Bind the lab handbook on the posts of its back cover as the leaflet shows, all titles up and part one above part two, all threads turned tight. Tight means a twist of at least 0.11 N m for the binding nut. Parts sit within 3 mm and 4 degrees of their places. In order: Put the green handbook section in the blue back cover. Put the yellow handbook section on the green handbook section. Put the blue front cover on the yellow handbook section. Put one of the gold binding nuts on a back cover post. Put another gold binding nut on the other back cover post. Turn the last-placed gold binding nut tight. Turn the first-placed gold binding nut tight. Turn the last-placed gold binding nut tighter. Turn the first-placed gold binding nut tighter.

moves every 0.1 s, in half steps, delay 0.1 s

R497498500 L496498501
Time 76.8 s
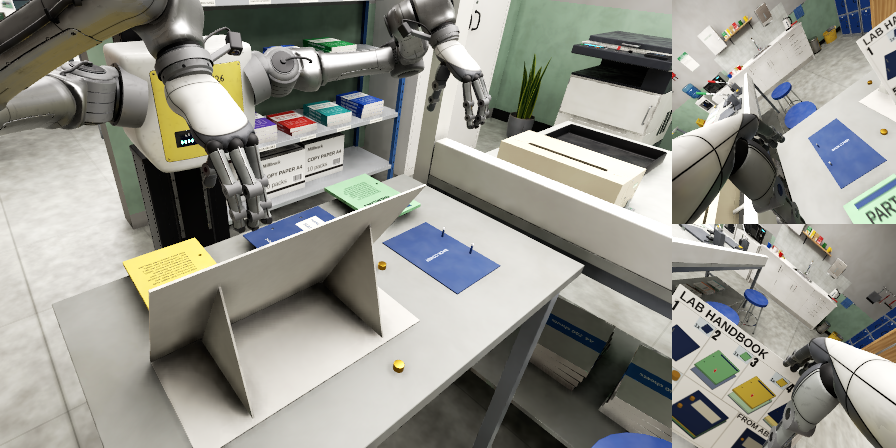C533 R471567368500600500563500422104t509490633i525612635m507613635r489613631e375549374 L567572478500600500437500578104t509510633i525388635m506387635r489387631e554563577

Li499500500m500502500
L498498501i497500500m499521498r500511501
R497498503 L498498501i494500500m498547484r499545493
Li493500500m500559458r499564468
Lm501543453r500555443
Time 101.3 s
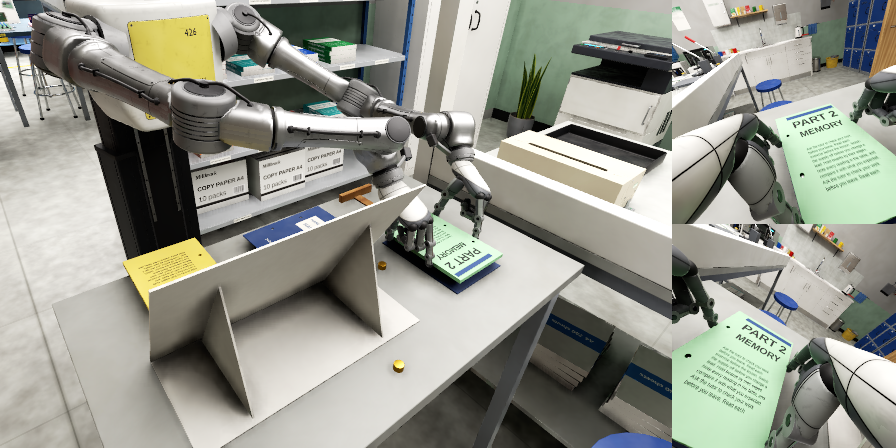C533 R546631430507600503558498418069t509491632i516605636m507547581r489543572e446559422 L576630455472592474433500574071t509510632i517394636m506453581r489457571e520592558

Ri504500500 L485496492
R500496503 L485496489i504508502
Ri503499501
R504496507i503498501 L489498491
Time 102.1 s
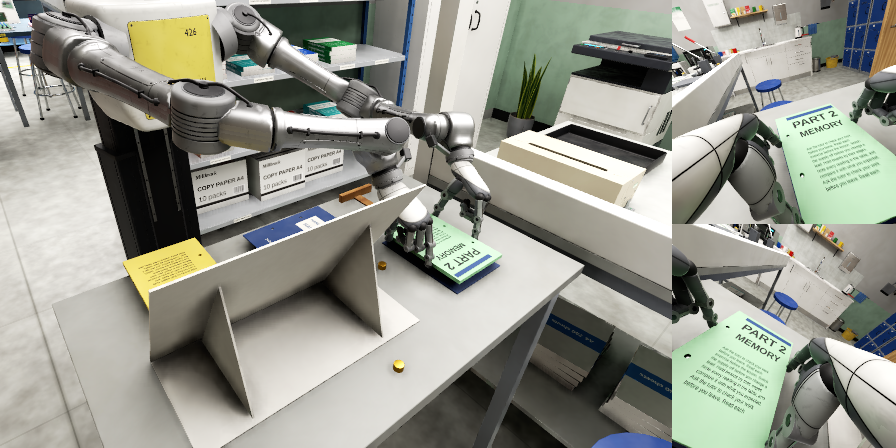C533 R546631430507600503558498418069t509491632i517605636m507547581r489543572e446559421 L576631455472592474433500574071t509510632i517394636m506453581r489457571e520592557

Ri503497501
R501496507
Li504508502
hold
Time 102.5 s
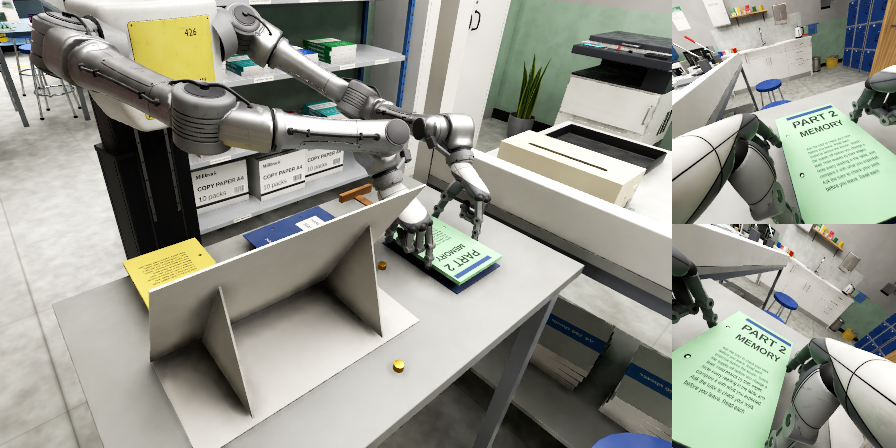C533 R546632430507600503558498418069t509491632i517605636m507547581r489543572e446560422 L576631455472592474433500574071t509510632i517394636m506453581r489457571e519592557

hold
Ri503496501
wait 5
R504502507 L488504492
R504510507i503496501 L488510492
R501514507 L488514492
R501512507 L488512492
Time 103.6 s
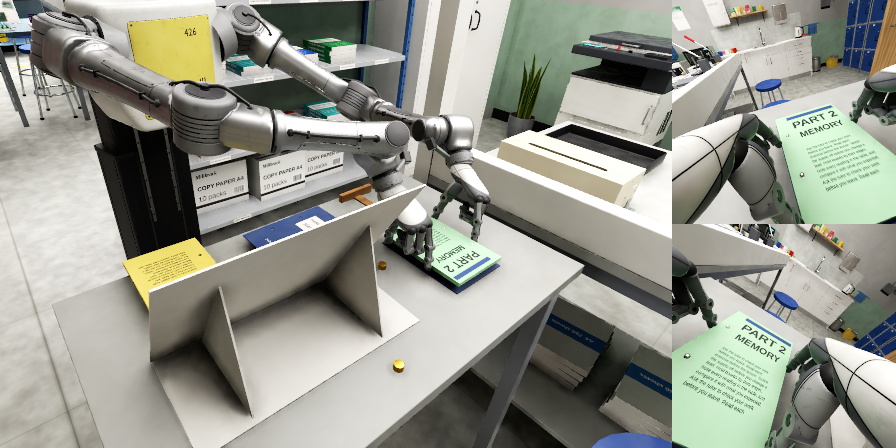C533 R546633430507600503558498418069t509491632i517604636m507547581r489543572e446560422 L576633455472592474433500574071t509510632i516394636m506453581r489457571e519593557

hold
Ri503496501 L489500493
hold
hold
hold
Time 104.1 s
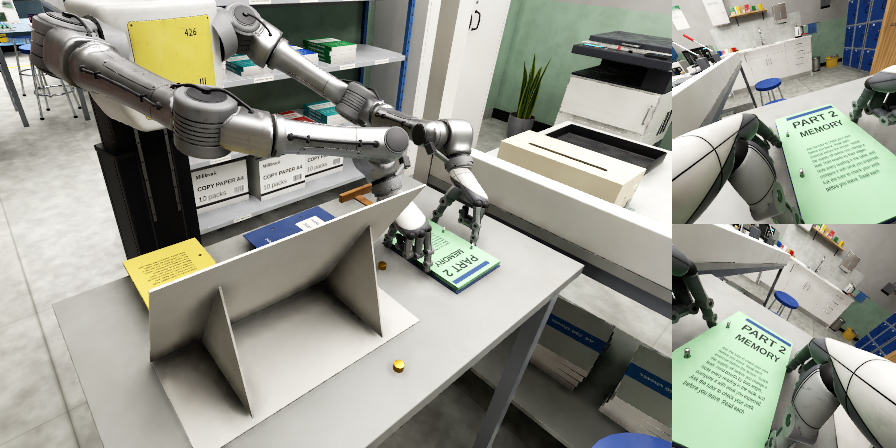C533 R546635430507600503558498418068t509491632i517604636m507547581r489543572e446562423 L576635455471592474433500574071t509510632i516394636m506453581r489457571e519593557

Ri503495501
R500496506 L490496495
R494496502 L494496500
R490496498 L500496503
R488494495 L505496506
R486492493502500499500t500502501i501499501 L506492508t500501501
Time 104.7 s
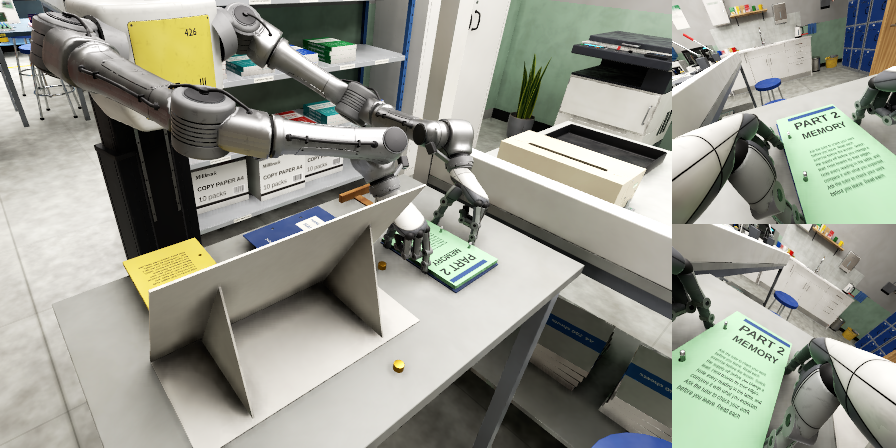C533 R545635429508600503558498418064t509493633i519599637m507547581r489543572e445561421 L577635455471592474433500574063t509506633i519401637m506453581r489457571e519593557

R486486493t500498500 L506486508t499503500i501501500
R489472493t500497500i498509498 L504472507i497491498
R493452495t500496500i498512497 L501452504t500502499i497487497
R493442498i498511497 L500442503t500501500i497488497
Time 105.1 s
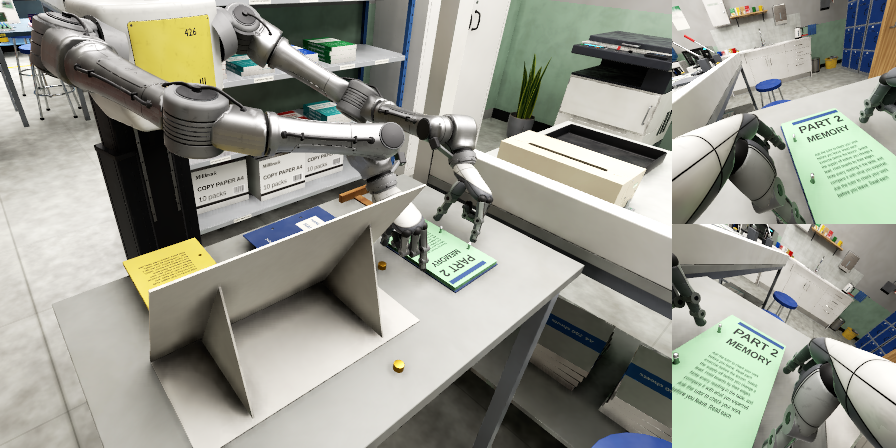C533 R544631428508600504557498418068t509491633i518603637m507547581r489543572e444560418 L578632456471592474433500574068t509509633i519397637m506453581r489457571e520592557

R494444500i499506498 L498442501i498494498
R496458498 L498458501
R497478500 L497476500
hold
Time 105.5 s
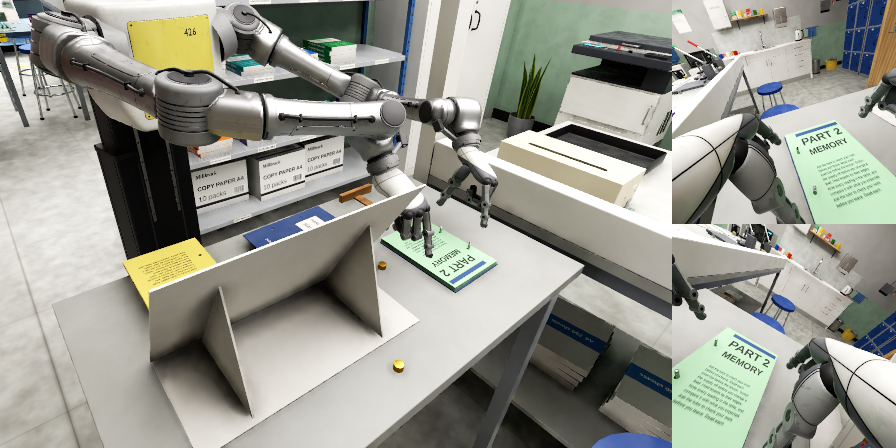C533 R543622428508600504558498418074t509490633i517612634m507547581r489543572e443554416 L579622457471592474433500574073t509510633i516388634m506453581r489457571e522588558

hold
hold
hold
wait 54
Le511478501
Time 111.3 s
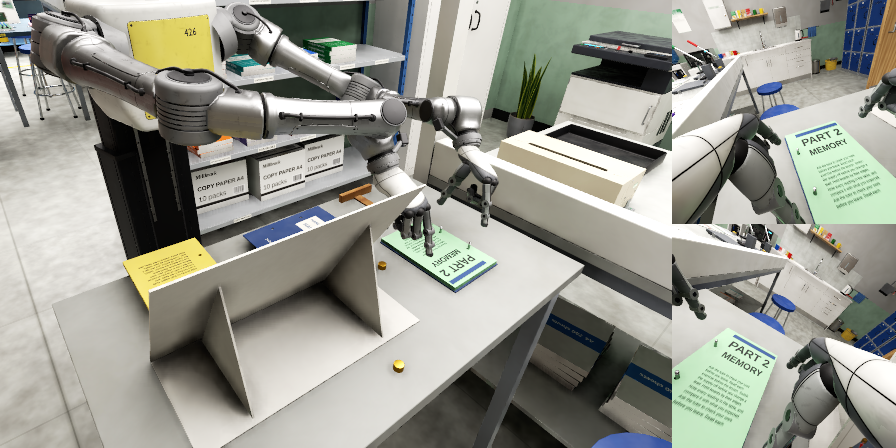C533 R543622428508600504558498418074t509490633i517612634m507547581r489543572e443553416 L579622457471592474433500574073t509510633i516388634m506453581r489457571e522587558

Le518462509
L498496501e520454512
Le518454509
hold
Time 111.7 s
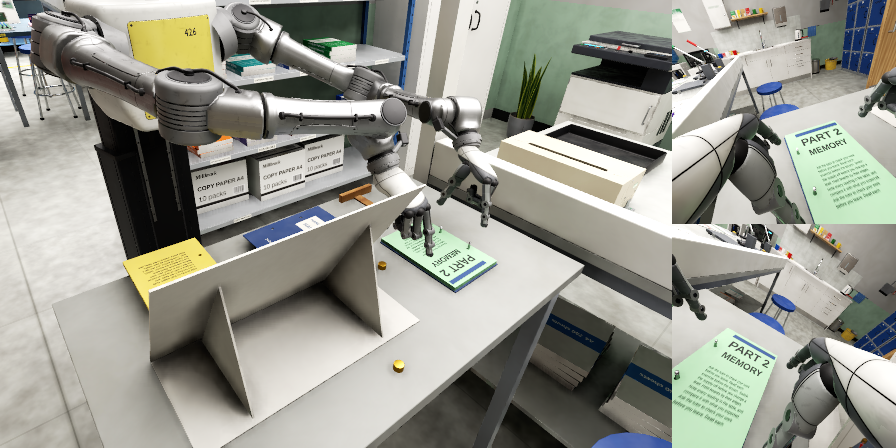C533 R543622428508600504558498418074t509490633i517612634m507547581r489543572e443553416 L579622457471592474433500574073t509510633i516388634m506453581r489457571e525582561

hold
hold
hold
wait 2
R474488501 L476488502
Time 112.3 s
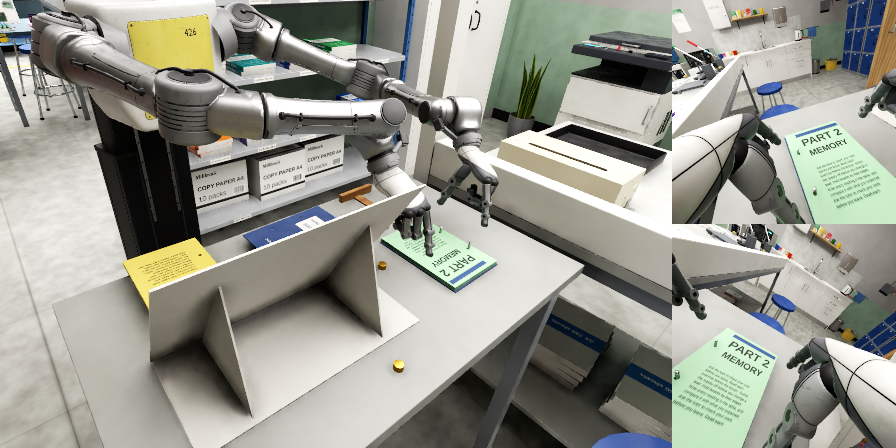C533 R543622428508600504558498418074t509490633i517612634m507547581r489543572e443553416 L579622457471592474433500574073t509510633i516388634m506453581r489457571e526578563

R451480505e474496467 L451478505498500501500e502500524
R426468505e460488450 L424468507e503498540
R410462508e455480447 L409462507500500503500
R400460506e446478443 L399460508498502504500
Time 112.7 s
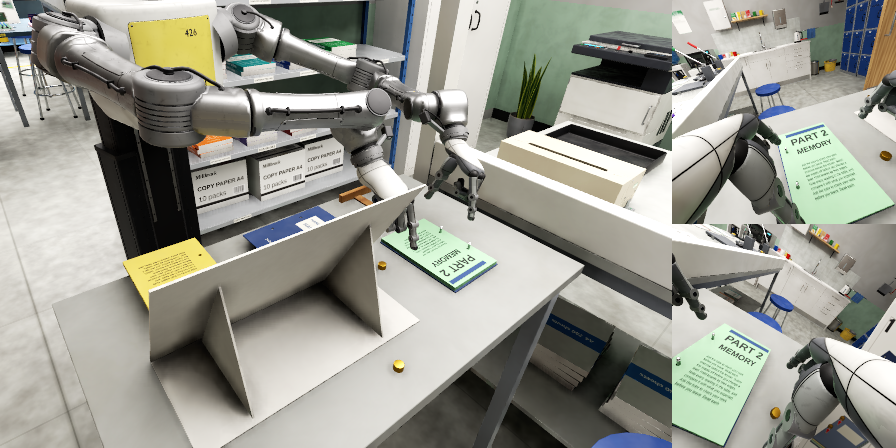C533 R533617429509600503557498418074t509490633i517612634m507547581r489543572e438552409 L568617458471592473433501574073t509510633i516388634m506453581r489457571e526578569

R395462506e443478446 L395462506498502504500
R392464503 L392464503498502504500
R391468501 L389468500500502506500
R388472495 L388472495500502506500
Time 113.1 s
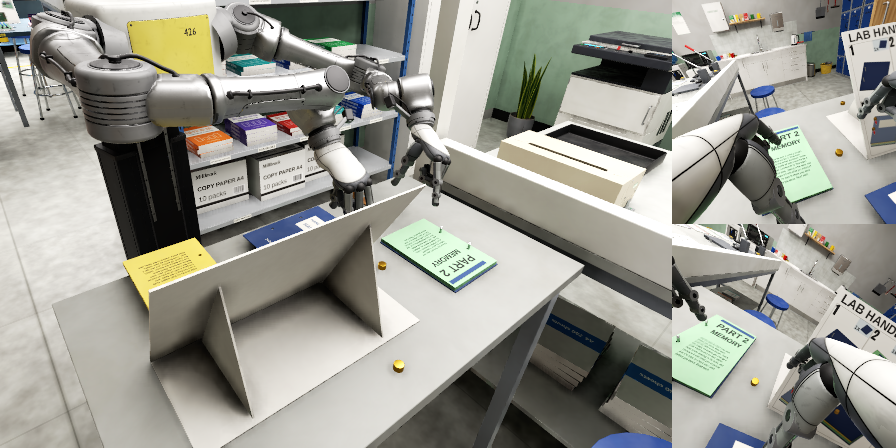C533 R512610430509600503558497418074t509490633i517612634m507547581r489543572e426546397 L547610459469591472433500574073t509510633i516388634m506453581r489457571e525579578

R387476494 L389476490498502504500
R387482488503502503500 L388480485498502504500
R388486485 L386484484500500506500
R387490481 L388488480500500506500
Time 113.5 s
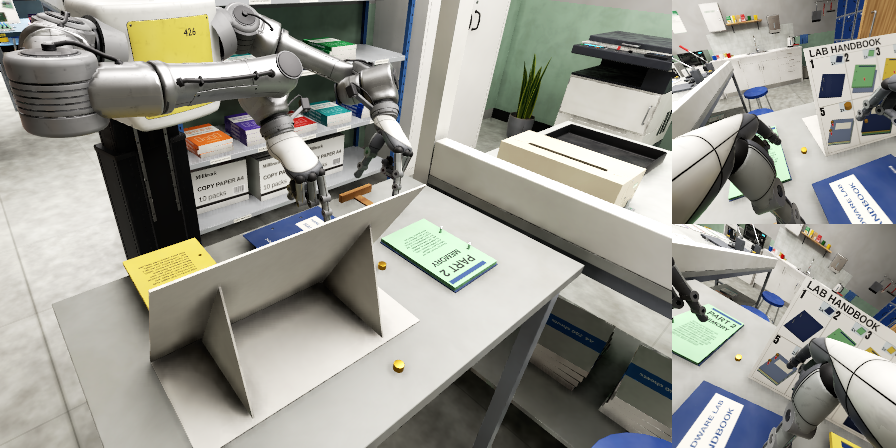C533 R489606428509599504557498418074t509490633i517612634m507547581r489543572e411541388 L525606457467590471433500575073t509510633i516388634m506453581r489457571e524582578

R388494477 L390494476498502504500
R390498473501500504500 L390498473498502504500
R390504470 L390502470498502504500
R391508467 L394508465498502504500
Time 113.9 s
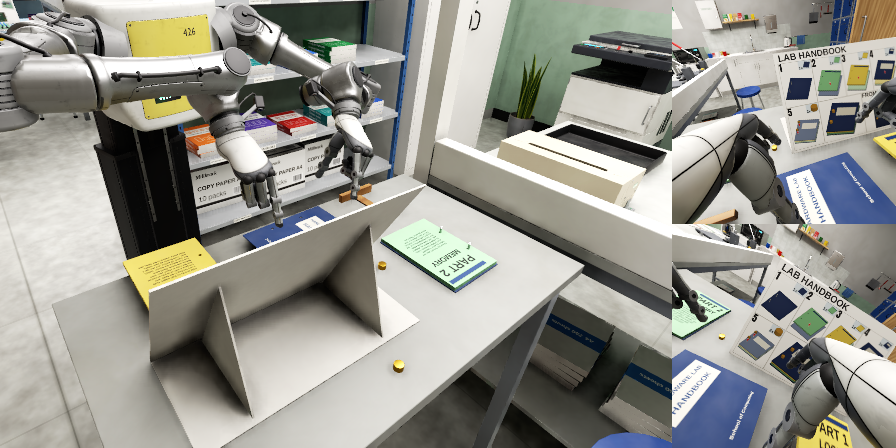C533 R467605423508600504557499418074t509490633i517612634m507547581r489543572e393538381 L502605452464588470433499575073t509510633i516388634m506453581r489457571e522589571

R392512463 L394512462498502504500
R394516459 L397516459498500504500e472538427
R397522456 L400520457e468536425
R401526455 L403524454497502503500e462536425
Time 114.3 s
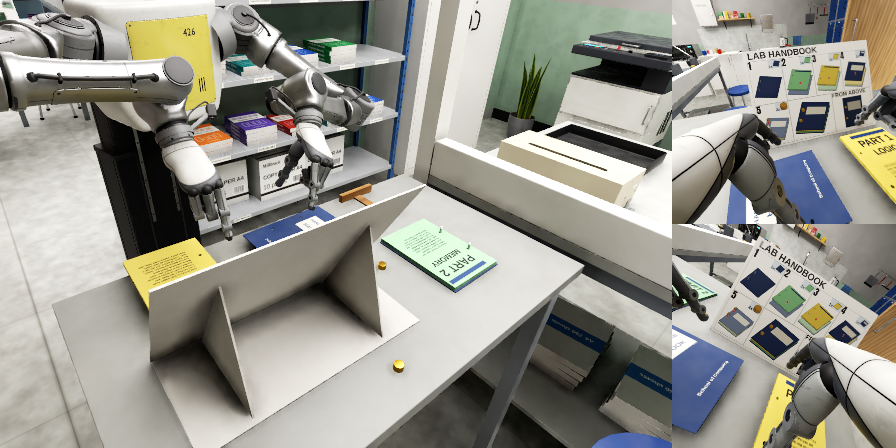C533 R443609414508600505557499418074t509490633i517612634m507547581r489543572e362535377 L478608442462587469434498575073t509510633i516388634m506453581r489457571e515599553

R404528453501502502500 L404528453498502504500
R407530450 L407532450498500504500
R412534449 L412534449
R417536449 L417536449497500503500
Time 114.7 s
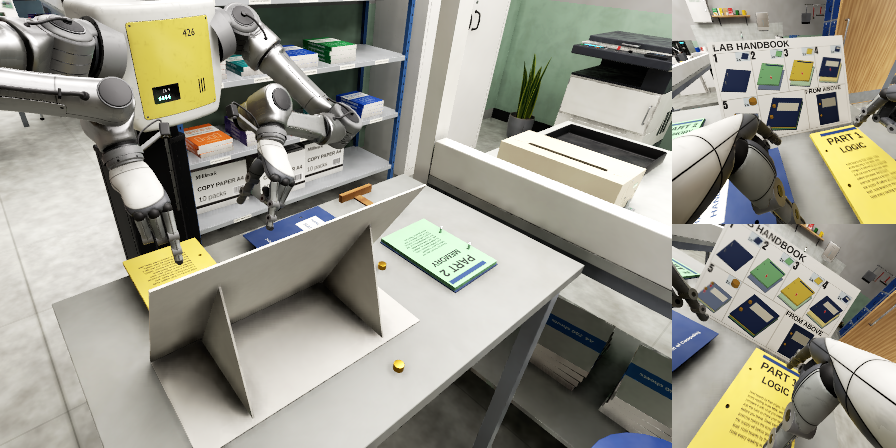C533 R426614405508600505556500417074t509490633i517612634m507547581r489543572e342531381 L461614432460586468434497575073t509510633i516388634m506453581r489457571e508605541

R424534451 L424536451e449524446
R438526461 L439530460497500503500e460516456
R454518471 L457520471
R474510485 L477510488
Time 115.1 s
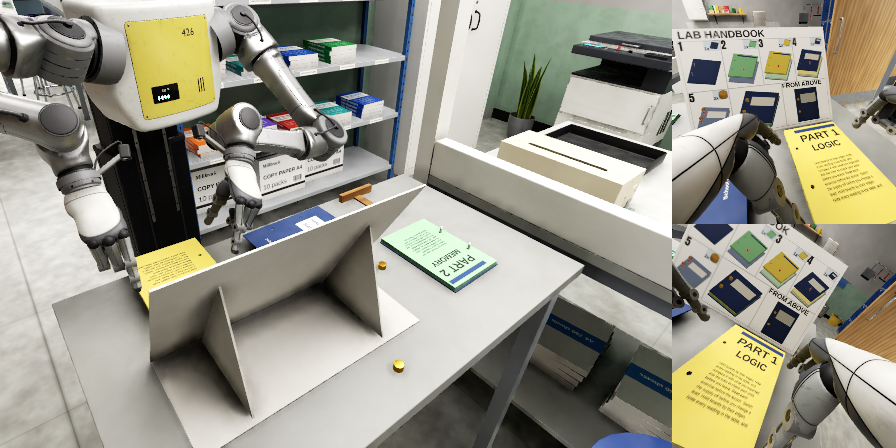C533 R411622395507600505557500418074t509490633i517612634m507547581r489543572e322526390 L446622422459585468434497575073t509510633i516388634m506453581r489457571e496611528

L493502498
hold
hold
hold
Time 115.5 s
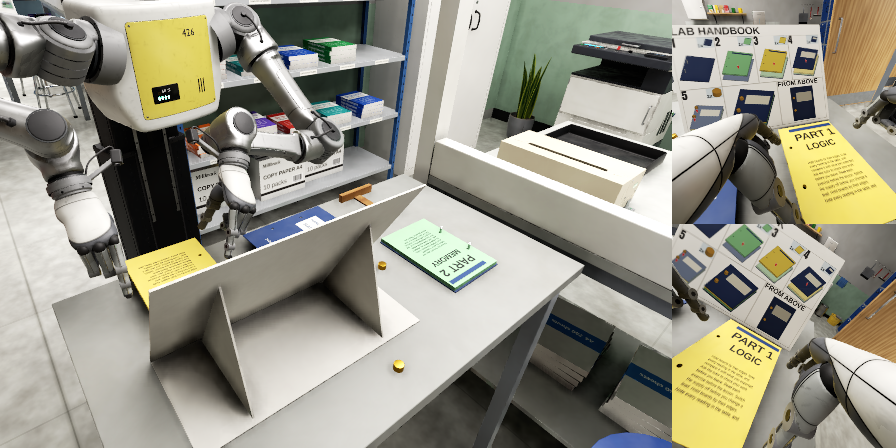C533 R410622394507600505556500417074t509490633i517612634m507547581r489543572e321525390 L445622421459585467434497575073t509510633i516388634m506453581r489457571e495611527

R500498503
R501498504
R502498506 L501498504
hold
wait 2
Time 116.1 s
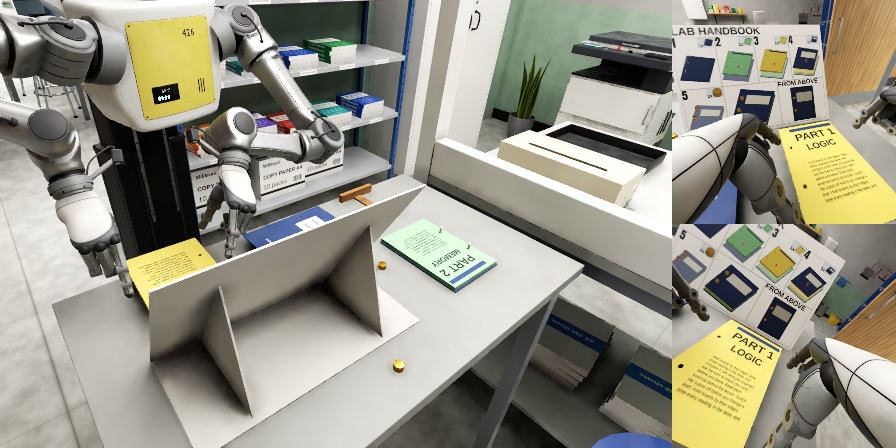C533 R410622394507600505556500417074t509490633i517612634m507547581r489543572e321525390 L445622422459585467434497575073t509510633i516388634m506453581r489457571e495611528

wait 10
R501514504 L500514506
R501530504 L500530506
R501538507 L501540507
R501536507 L500538506
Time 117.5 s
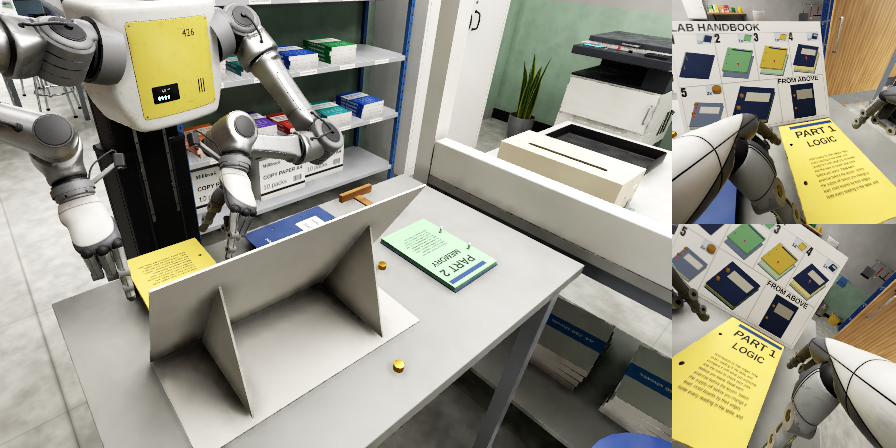C533 R410625394507600505556500417074t509490633i517612634m507547581r489543572e323527389 L445625422459585467434497575073t509510633i516388634m506453581r489457571e494613529

R503528510 L497526503
R506516510 L492514499
R509504511 L489506496
R509500511 L489502493
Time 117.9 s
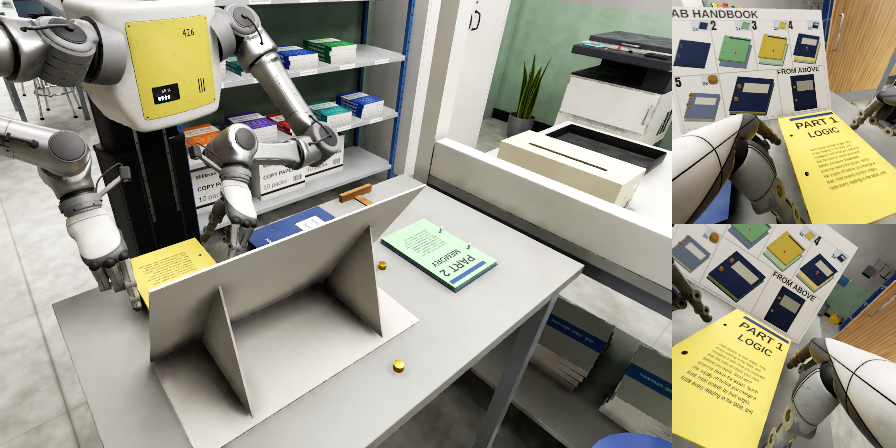C533 R411632396507600505556500417074t509490633i517612634m507547581r489543572e327532386 L444631422459585467434497575073t509510633i516388634m506453581r489457571e492616531

R512498511 L489498493
R512498511 L489496493
hold
R506496510
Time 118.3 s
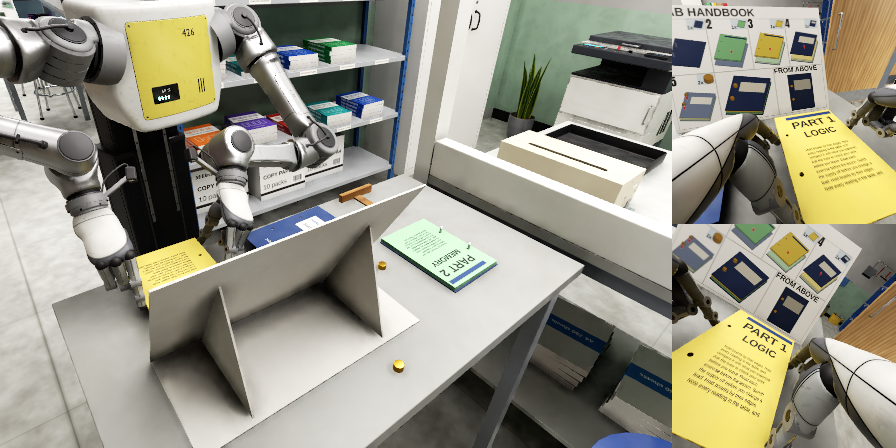C533 R413632397507600505557500418075t509489633i515612634m507547581r489543572e328533385 L443632420459585468435497576075t509512632i515388634m506453581r489457571e491616529

R505490509 L489490499t500498501i502499500
R505480509t500502500 L489480499i503499500e500490487
R506470508 L490470498t500497501
R506466508t500502501i503500500 L492466499
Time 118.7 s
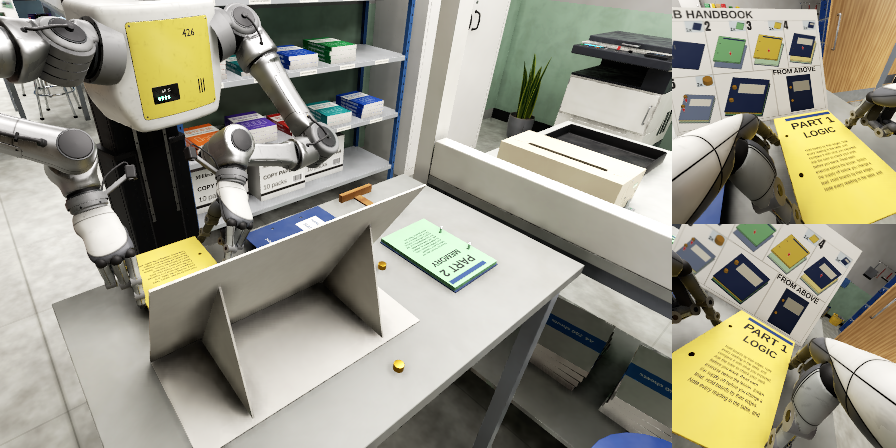C533 R413631397507600505557500418075t509489633i515612634m507547581r489543572e328532385 L443630420459585468435497576075t509512632i514388634m506453581r489457571e492615529

R506466508t500502501 L492466499t501496501i504499500
R506470508 L490470498
R505480509i504499501 L490478498i504500500
Rt500503501i504497502 Li504502501
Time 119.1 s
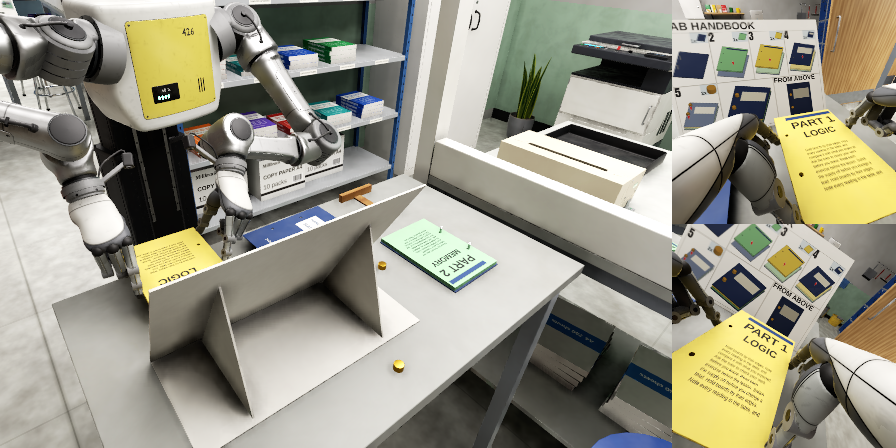C533 R413624397507600505557500418074t509489633i515612634m507547581r489543572e325528387 L443624421459585468435497576075t509511632i515388634m506453581r489457571e493612527

Ri504495502 Lt501496501i504503501
R506496508i504493502 Lt501495502i504505502
Ri504493502 Li505506502
Ri504494502 Lt501494502i505507503
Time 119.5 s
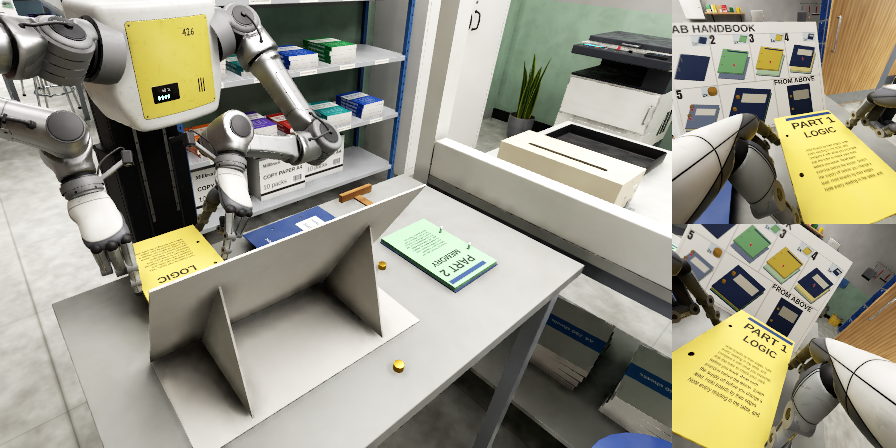C533 R413624397507600505557500418074t509488633i515610634m507547581r489543572e325528387 L443623421459585468435497576075t508512632i516389634m506453581r489457571e493612526

Rt501505501i505493502 Lt501493502i505508503
Ri505492502 Li504509503
R513496512i505492503 L494498502t501493502i504510503
R523496520t501506502i505491503 L505498509t501492502
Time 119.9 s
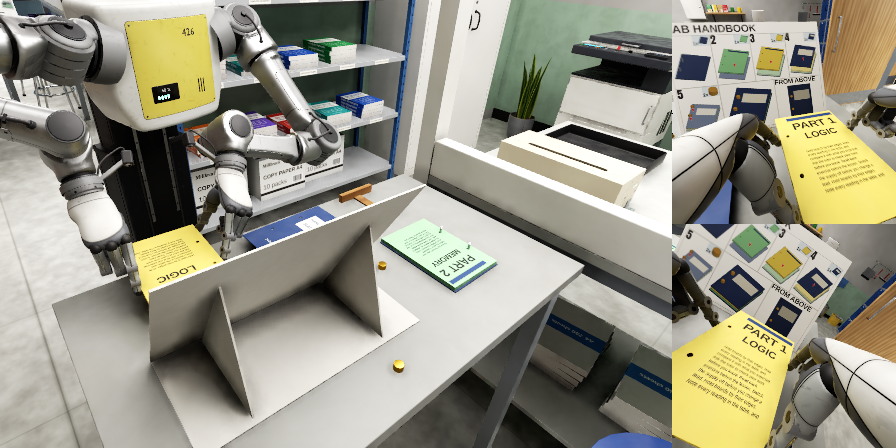C533 R412624397507600505556500417074t508488632i516608635m507547581r489543572e325528387 L443623421459585468434497575074t508512632i516391635m506453581r489457571e493612526

R535496528t501507502i505491503 L518498518t501491502
R547498536t501508502e562526471 L531498527i505509502e523500533
R559500544500498500500 L541500533497500503500t501490503i505508502e529498543
R570498551t501509502i504492502 L552500540t501489503e534496555
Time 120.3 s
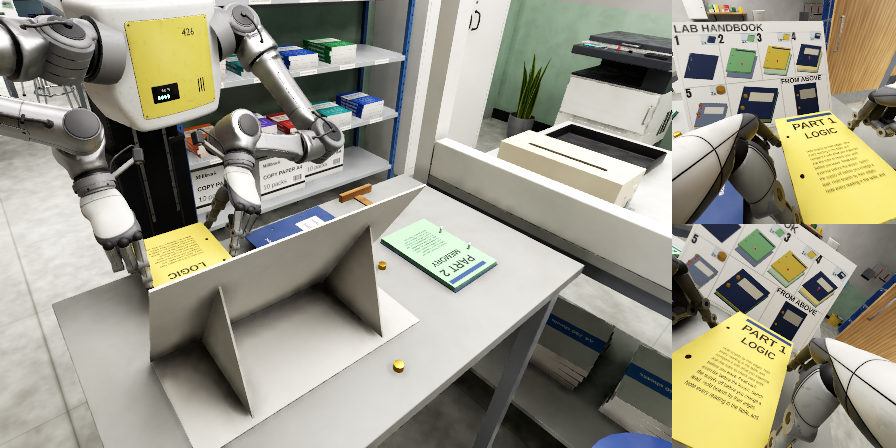C533 R417624400507600505556500417074t508487632i516607636m507547581r489543572e332532384 L448624424459585468434497575074t508513632i516392636m506453581r489457571e496612531

R575498557t501508502 L557500546t501491502e535496562
R579498559t501506501i504493501 L560498549e534492568
R580498560 L561498550t501493501e533490569
R580498560 L563498549e531484571
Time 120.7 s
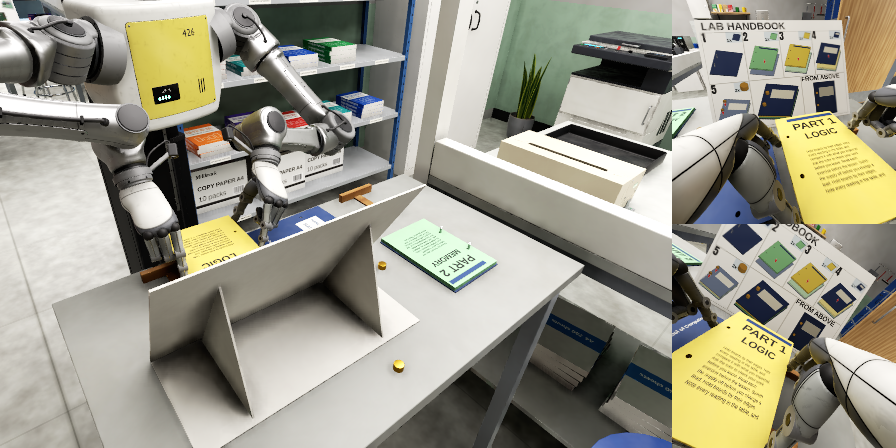C533 R431624409506600505557500418073t509488632i516607636m507547581r489543572e351540378 L462624433459585467434497575073t508512632i516393635m506453581r489457571e504611545

R580498560 L563498549498500501500t501494501i506509502e528484570
R580496560i504492503 L561498550e526480570
R580496560i504491503 L561498550i506510502e523478570
R580496560 L560498549e521476571
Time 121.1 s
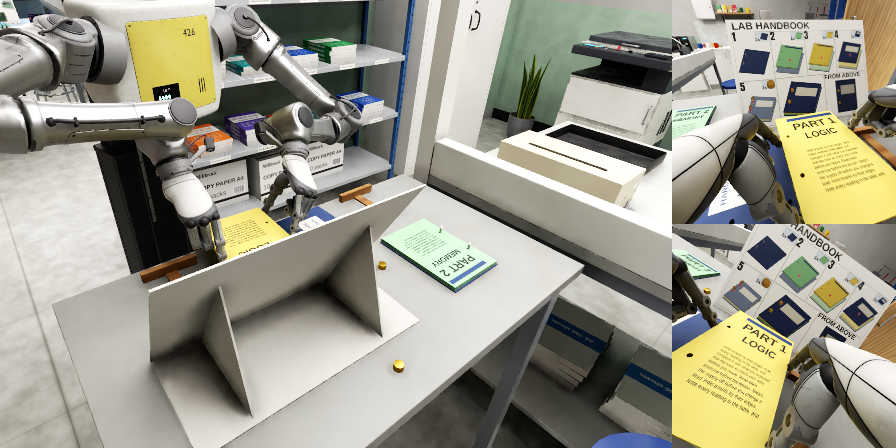C533 R446625420506600505557500418071t509490632i516608635m507547581r489543572e373548377 L477625444459585467434497575071t509510632i516393635m506453581r489457571e510607560

R579498562 L560498549e520474570
R580498560i505491502 L561498547e516472568
R580498560500498497500i505492502 L561496547e515468566
R580496560 L561496547497498500500e512464566
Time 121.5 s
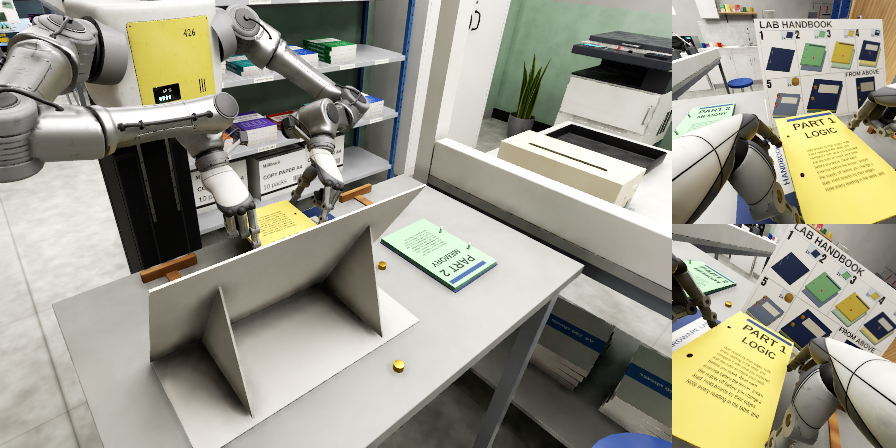C533 R461625430506600505557500418071t509490632i516607636m507547581r489543572e393554381 L491625455459585467434497575070t509510632i517394635m506453581r489457571e515601576

R579496559 L559498547
R581498557 L560498546
R582498556 L563498543
R582498556 L563498541
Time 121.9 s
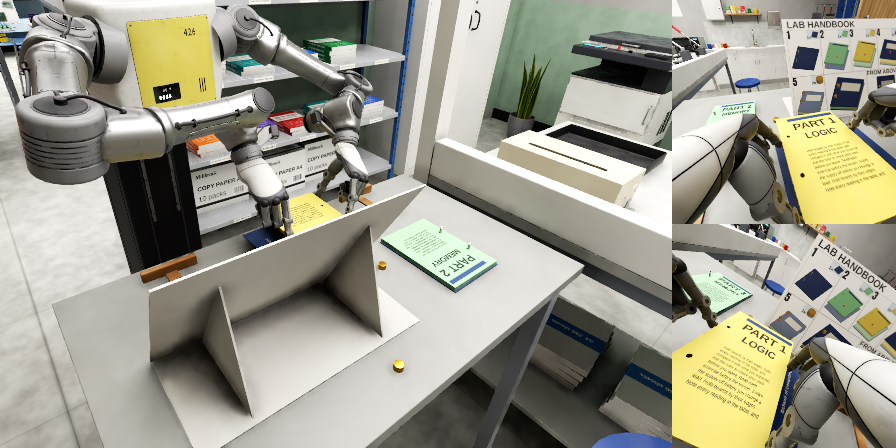C533 R476625440506600504557500418070t509490632i516607636m507547581r489543572e411557388 L506625465460585467433497574070t509510632i517394635m506453581r489457571e517592590

R583496551502498499500 L564498538
R584496546 L564498535
R586496539 L567496527
R590496531 L572496517498500501500
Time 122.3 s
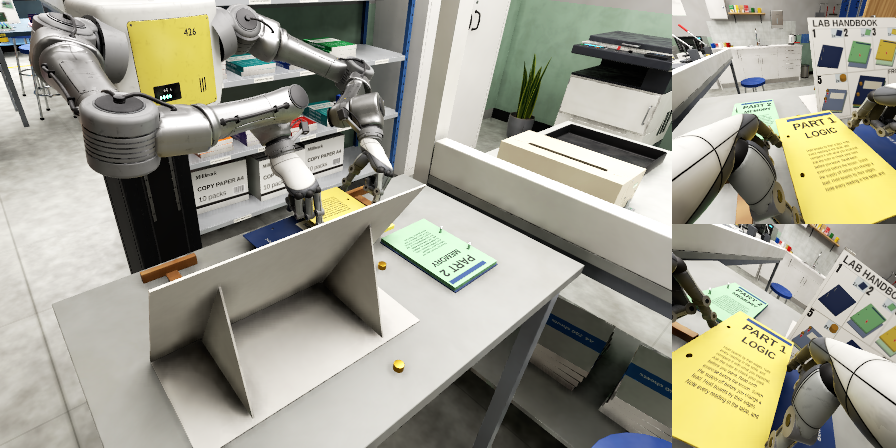C533 R491625449505600504558501418070t509490632i516607636m507547581r489543572e425559398 L522626474460585467433497574070t509509632i517394635m506453581r489457571e518583600

R591496514e545508543 L572496501
R590496497e534506534 L572496483
R587496479e526504528 L567498464497500500500
R582494464e521498522 L562496450
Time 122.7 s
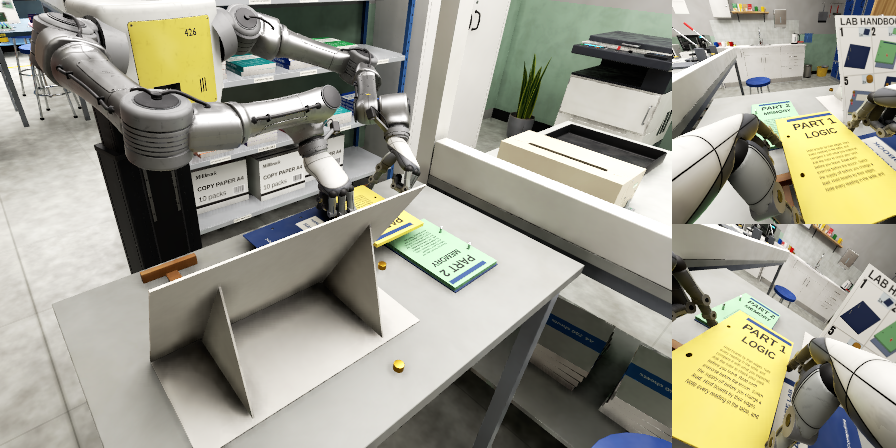C533 R509626452505600504558501418070t509490632i517606636m507547581r489543572e434560406 L539626477459585467433497574070t509509632i517394635m506453581r489457571e521576599

R573494453500498494500e512502514 L556496439i505508502
R565494444 L548496430
R559494439 L541496425
R554494440500498497500 L536496425
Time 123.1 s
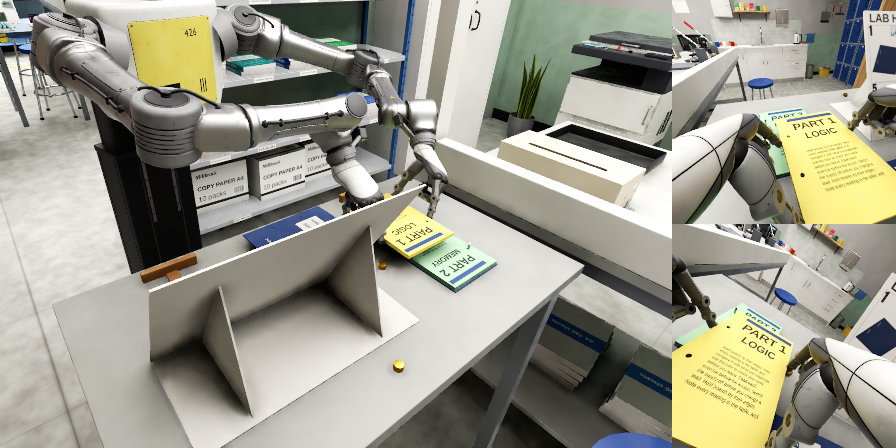C533 R525626440505600504558500419070t509491632i517606636m507547581r489543572e436559408 L555626465459585466432497574069t509509633i517394635m506453581r489457571e526575582

R548494446 L531494432499500498500
R540494455 L525494440
R531494466i504494502 L515496450
R523494475 L507496459497500500500
